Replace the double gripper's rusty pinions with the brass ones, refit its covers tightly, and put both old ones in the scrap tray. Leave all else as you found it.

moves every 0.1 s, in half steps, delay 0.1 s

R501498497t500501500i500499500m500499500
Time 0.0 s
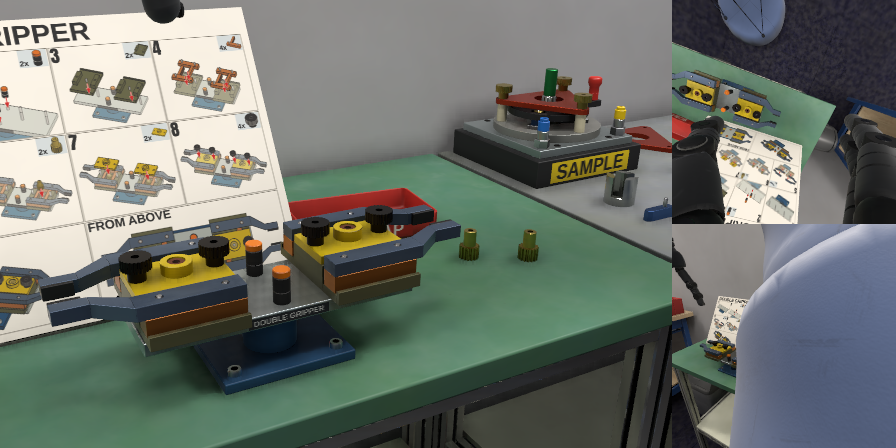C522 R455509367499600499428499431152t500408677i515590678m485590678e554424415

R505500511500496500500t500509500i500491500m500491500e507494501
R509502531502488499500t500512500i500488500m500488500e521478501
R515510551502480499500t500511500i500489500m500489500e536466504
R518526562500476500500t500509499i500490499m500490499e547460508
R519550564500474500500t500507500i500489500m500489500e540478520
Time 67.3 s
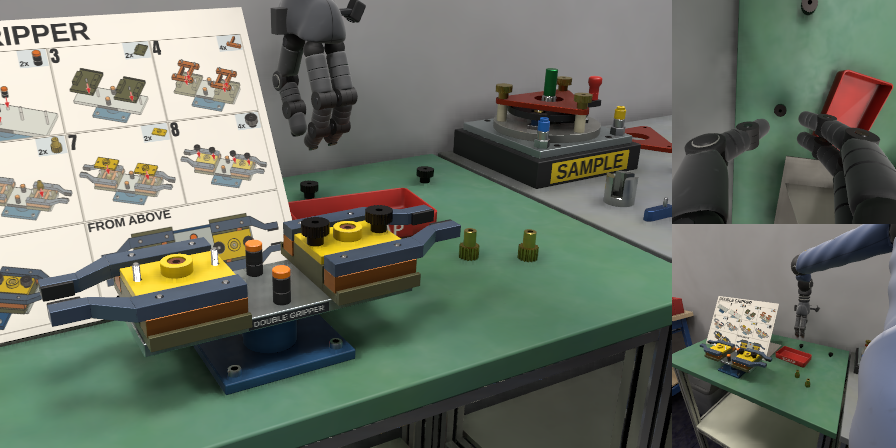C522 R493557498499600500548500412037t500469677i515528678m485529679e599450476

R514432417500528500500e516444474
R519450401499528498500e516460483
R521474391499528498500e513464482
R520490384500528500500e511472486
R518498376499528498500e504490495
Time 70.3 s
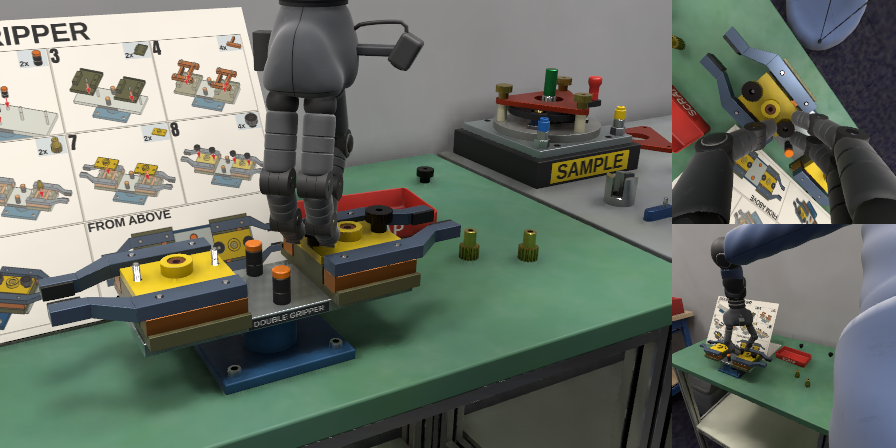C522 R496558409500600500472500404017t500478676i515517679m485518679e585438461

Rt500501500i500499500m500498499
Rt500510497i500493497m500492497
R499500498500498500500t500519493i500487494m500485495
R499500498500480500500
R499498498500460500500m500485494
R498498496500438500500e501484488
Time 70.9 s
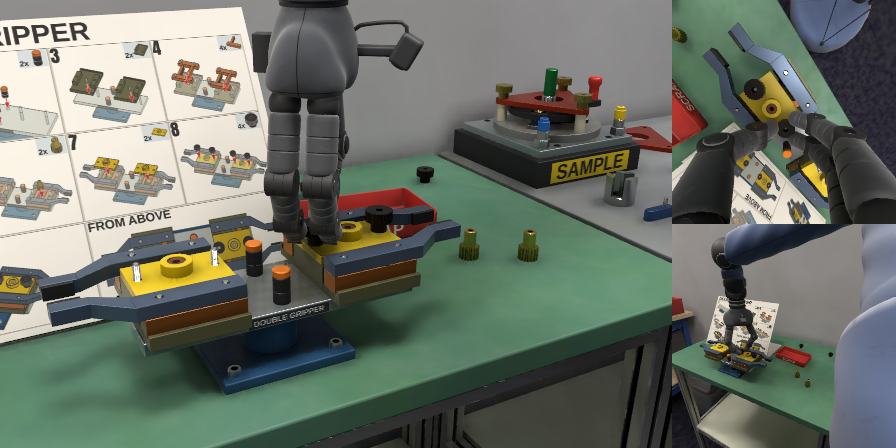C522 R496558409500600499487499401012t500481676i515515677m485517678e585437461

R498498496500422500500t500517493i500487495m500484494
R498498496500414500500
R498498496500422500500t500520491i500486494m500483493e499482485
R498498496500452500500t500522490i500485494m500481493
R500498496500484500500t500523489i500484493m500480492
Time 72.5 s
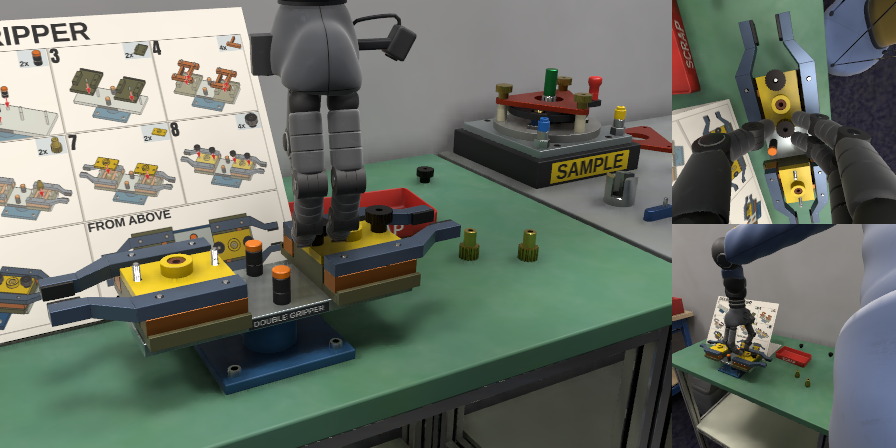C522 R496557409500600500504500400022t500476676i515520678m485521678e586435460

R501500497500566500500m500502500e498522514
R501498497500530500500i500503500
Rt500499500
hold
Rt500501500i500499500m500498499
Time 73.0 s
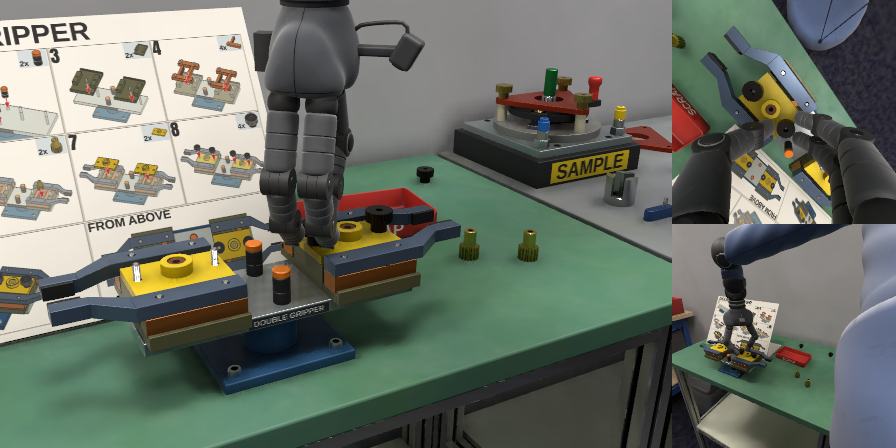C522 R496558409500600500474500404025t500476676i515523678m485523678e585438461

Rt500504500i500496500m500494499
Rm500495500
Rt500504500i500496500m500496500
Rt500504500i500496500m500501500
Rt500499500i500496500
Rt500499500i500496500
Rt500503499i500499500m500498500
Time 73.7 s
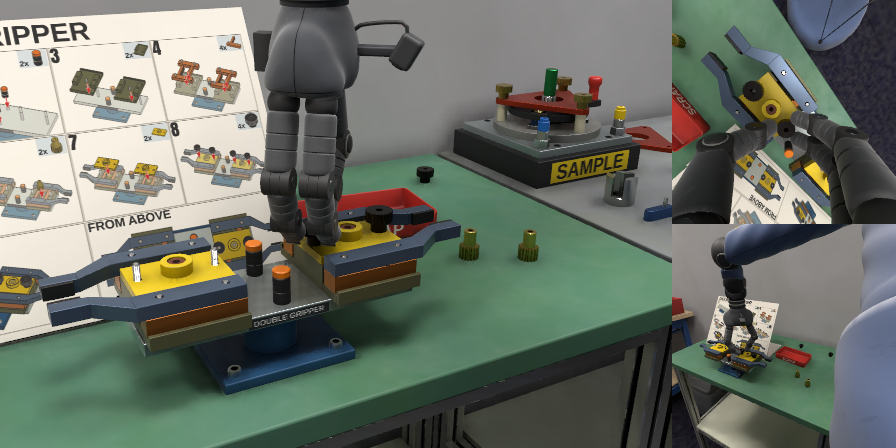C522 R496558409500600500474500404017t500479677i515517678m485520678e585438461

Rt500513495i500493497m500491497
Rt500518493i500489495m500486495
R499498498500498500500t500512496i500492497m500491497
R498498496500478500500t500513495i500491497m500490497
R498498496500452500500t500516494i500489496m500488496
R498498496500434500500t500517493i500487495e499486489
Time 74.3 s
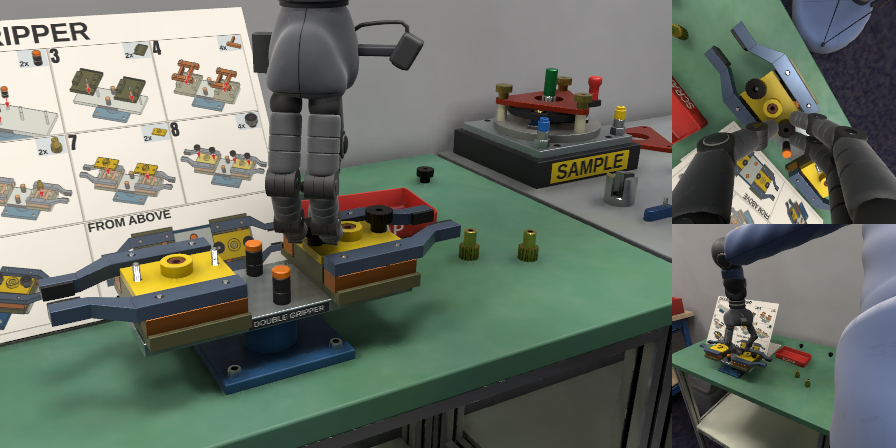C522 R496558409500600500491500400013t500481676i515516677m485517677e585437461

R498498496500428500500t500520491i500486494m500486494
R497498495500428500500t500522490i500484493m500484494
R499498494500430500500t500523489i500483493m500483493e499484485
R500498496500450500500
R500496496500480500500
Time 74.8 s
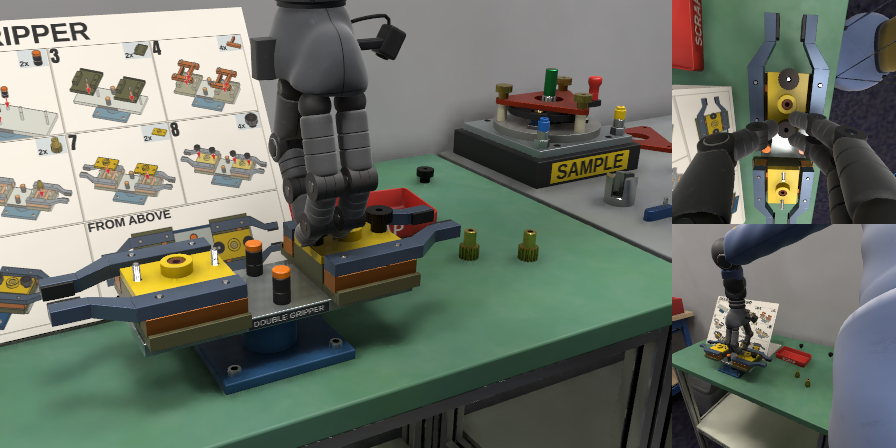C522 R495558409500600500550500413012t500482676i515515677m485517677e586432457

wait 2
Rt500515493i500489495m500490496
Rt500504499i500497499m500497499
Rt500499500i500501500m500501500
Rt500498500i500503500m500502500
Rt500497500i500504500m500503500
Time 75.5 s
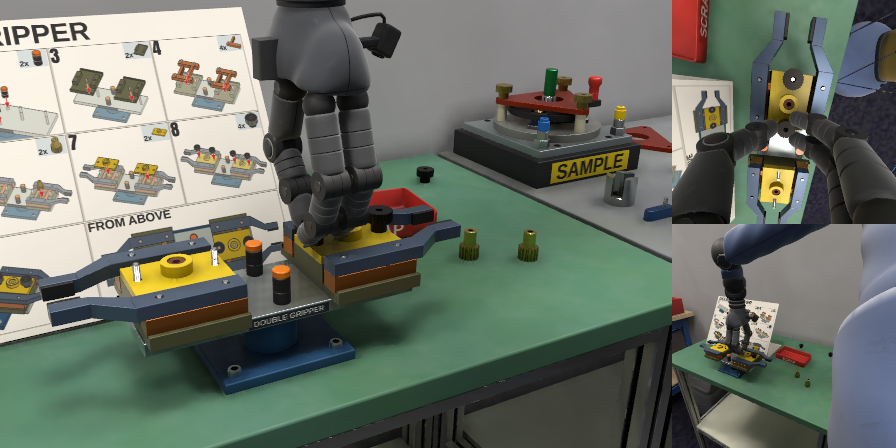C522 R495558409500600500551500414015t500480677i515517677m485518677e586432457

Rt500495500i500507500m500505500
Rt500487499i500513500m500514500
Rt500489500i500511501m500512501
Rt500493500m500508501
hold
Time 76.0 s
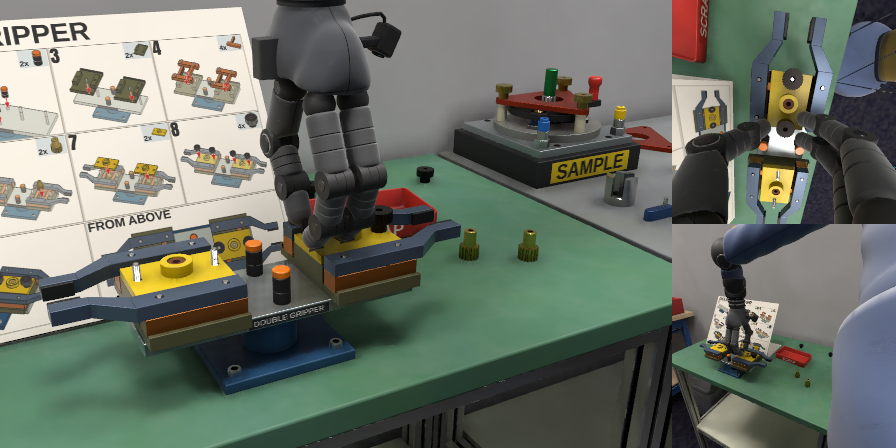C522 R495558409500600500551500414037t500469676i515528678m485529678e586432457

R500496496496490497500i500502500
R498492496486462487500
R495488498478436480500e472496476
R492486497479424477500e453480448
R493486495485420479500e440468423
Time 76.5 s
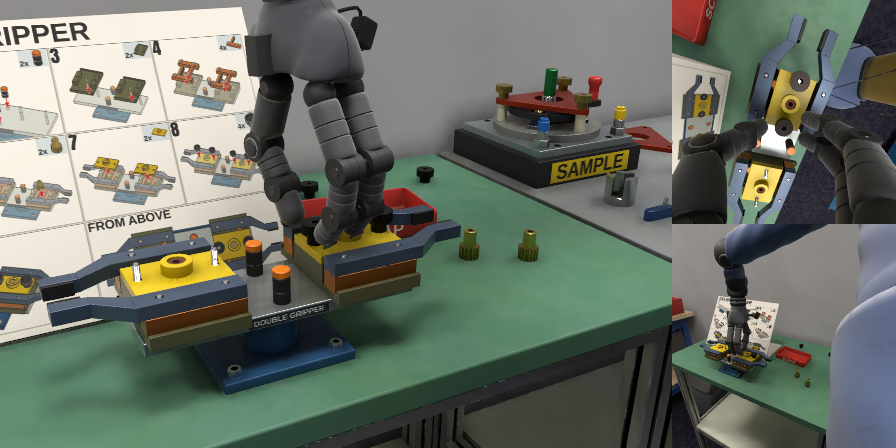C522 R495556409512599491576485436042t500467676i515532678m485531678e580430451

R496492493493420486500e446462415
R502496499497428495500e464462426
R508496516500456500500
R519498533
R543498536
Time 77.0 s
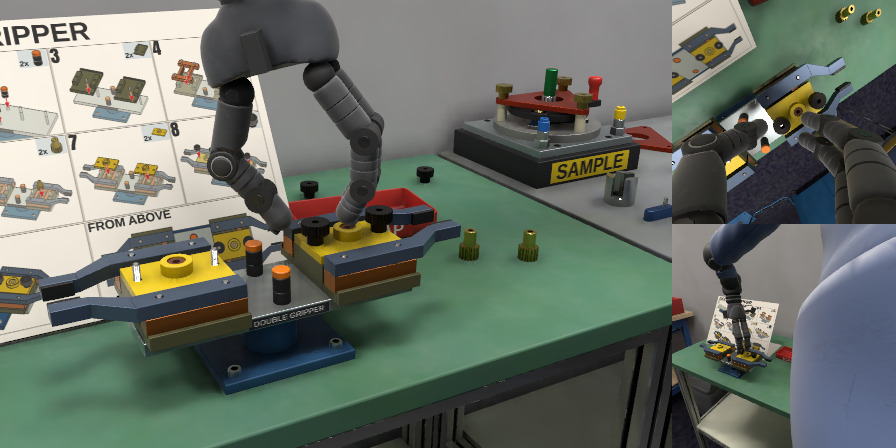C522 R496555411524597497596476489042t500467676i515532678m485531678e575422438

R559500524
R541500497
R511502477
R482502473
R469500478
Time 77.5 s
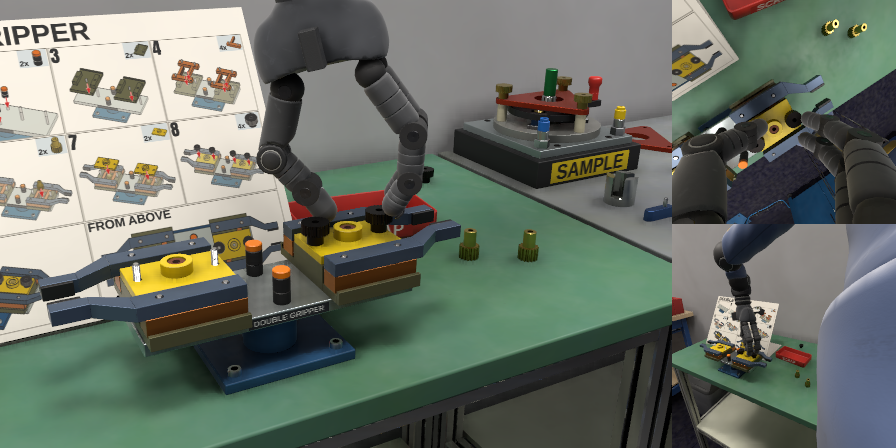C522 R504555413524597497596476488042t500467676i515532678m485531678e581421443

R469498471
R479498459
R496498457t500502500
R511498461e495498494
R525498469t500506499e504496500
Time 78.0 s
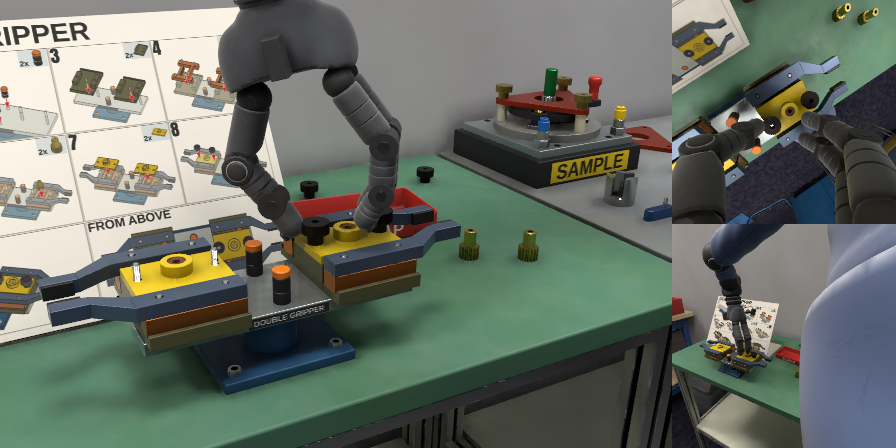C522 R498556407524597497596476487047t500462677i515532678m485531678e575422439

R529496474t500508499
R518496473t500509499
R497494477t500508499
R462496501t500501500
R447498532t500498500
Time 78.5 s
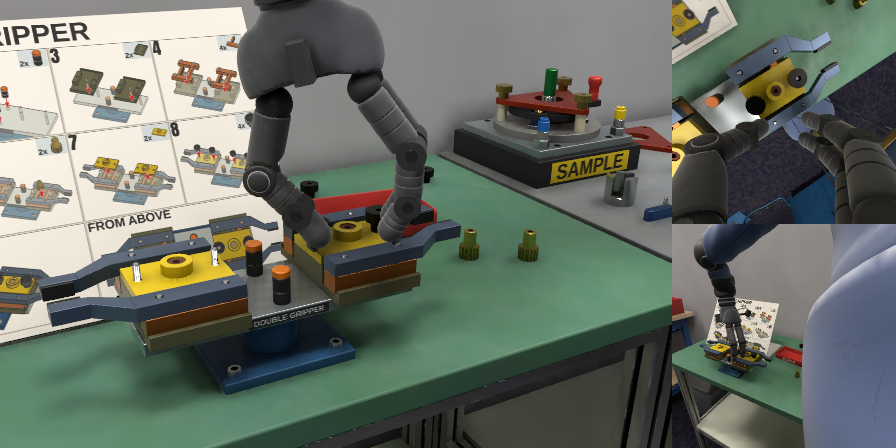C522 R501555400524597497596476488039t500470677i515532678m485531678e574421437

R467500559
R503496572
R543494557t500499500e540490526
R560496530
R544500498
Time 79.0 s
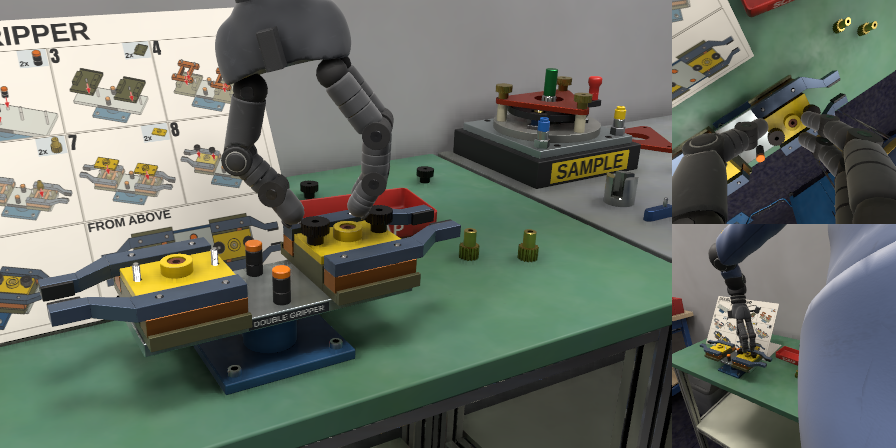C522 R501555415524597496596476488041t500467677i515532678m485531678e581421442

R511504477
R480504474
R469500478
R472498472
R482498460t500498501
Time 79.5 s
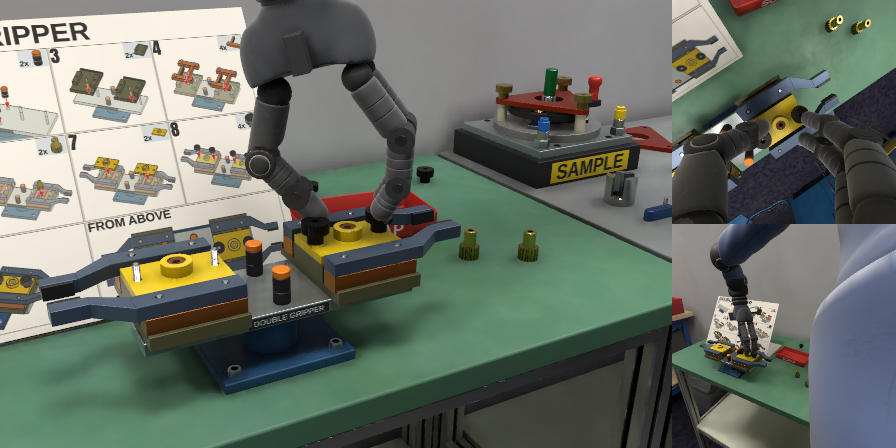C522 R500556412524597497596476487042t500467677i515532678m485531678e577422440

R497498454t500501500
R511498461t500504499
R523498470t500506499
R528498476t500508499
R519496475t500509498
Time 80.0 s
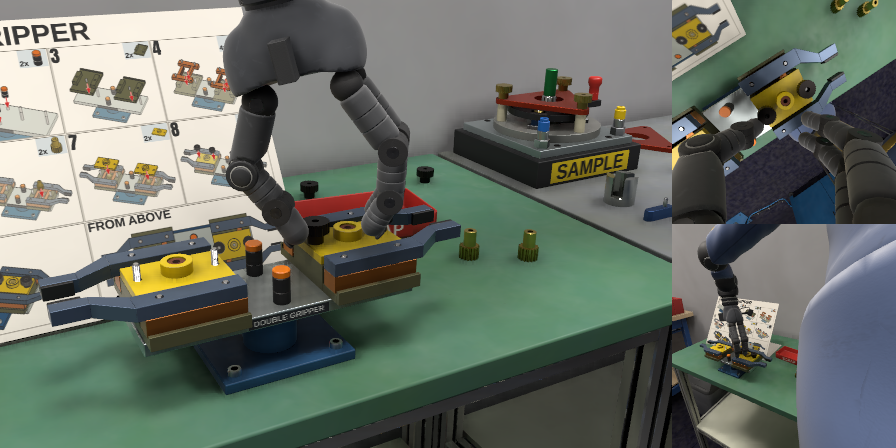C522 R501556402524597497596476488047t500462678i515532678m485531678e577422439

R497494477t500508498e488498486
R463494499t500502499
R446496530t500498501
R467500559t500497501
R504500574
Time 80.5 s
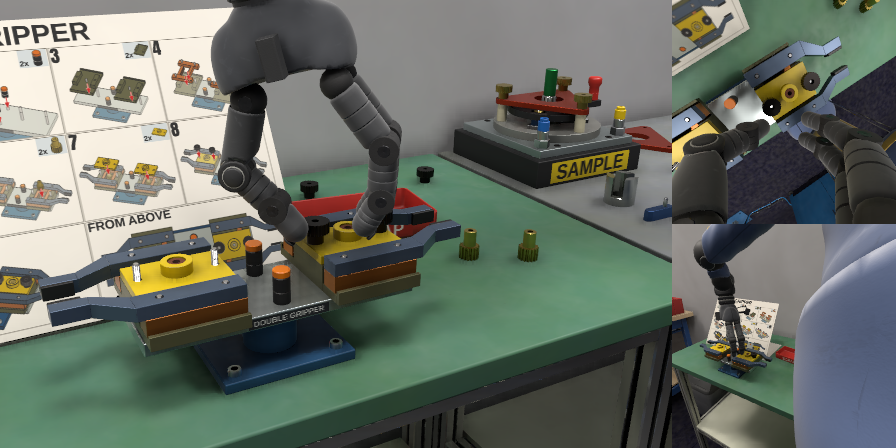C522 R495555405524597497596475488040t500469676i515532678m485531678e573422437

R543496559
R562496529
R543500496e524492512
R510502475e494500492
R481502472
